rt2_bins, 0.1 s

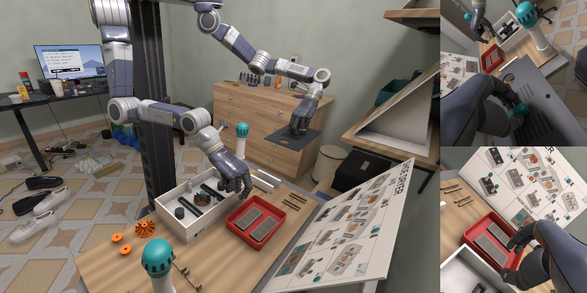R 575 -143 112, 12 0 -99, 98 19 12, 32, tips 15 23 125, 24 71 126, 6 70 125, -10 40 65, -22 39 59. L 541 296 162, 0 0 -100, 0 100 0, 9, tips 15 -35 124, 24 -59 125, 6 -59 125, -10 -41 59, -20 -38 54. Base. Camera 864 -536 529, -59 65 -48, 73 69 4

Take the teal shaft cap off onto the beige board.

0 114 121 129 128 131 140 168 128 128 128 128 128 128 128 128 128 128 128 128 128 128 128 128 128 128 128 128 128 255 128 128 128 128 128 128 128 128 128 128 128 128 128 128 128 128 128 128
